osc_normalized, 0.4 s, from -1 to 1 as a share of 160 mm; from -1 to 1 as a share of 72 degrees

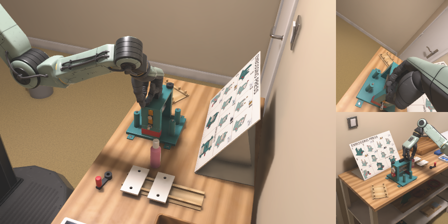R 629 128 168, 0 0 -100, 12 99 1, 15, tips 16 35 148, 31 66 149, 10 73 150, -13 49 73. Camera 938 -666 774, -22 76 -61, 95 31 5

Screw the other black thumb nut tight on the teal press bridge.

[0.004, -0.001, -0.001, 0.001, -0.001, -0.496, 1.00, 0.006, 0.002, -0.003, 0.002, 0.003, 0.006, 0.003, -0.020, -0.008, 0.000, 0.007, -0.020]
